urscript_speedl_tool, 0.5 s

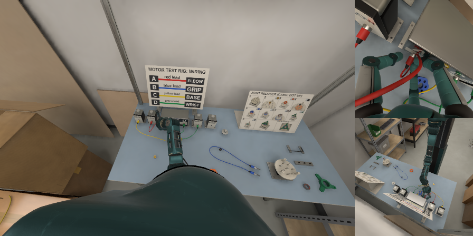R -91 758 499, 3 84 54, 100 0 -5, 18, tips 0 -36 151, 8 4 152, -7 4 152. Base. Camera 811, 0 81 59, 100 0 0

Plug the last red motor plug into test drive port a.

speedl(in_tool([-0.005, 0.006, -0.001, -0.03, 0.05, 0.05]), a=5)
rq_move(253)
set_thumb([0.000, 0.000, 0.000])
set_index([0.000, 0.000, 0.000])
set_middle([0.010, -0.006, -0.007])
set_base([-0.001, 0.000, 0.000])
